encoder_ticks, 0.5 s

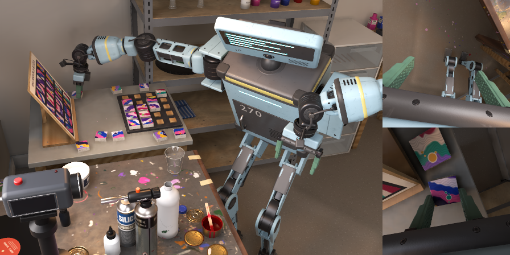R joints 109 89 -102 34 -69 68 -6, 267 -876 24, 9 -12 -99, -78 -63 1, 45. L joints 10 135 39 140 127 -65 65, 324 219 212, 0 -2 -100, 0 -100 2, 110. Torso joints 353. Base. Camera 1334 479 1026, -68 -45 -58, -58 81 5
3284,3058,888,2437,1261,2821,1981,45,2167,3587,2496,3636,3495,1309,2788,110,353,0,0,2048

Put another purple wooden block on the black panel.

3333,3104,946,2510,1161,2876,1996,33,2167,3586,2496,3637,3495,1309,2789,110,353,0,0,2048
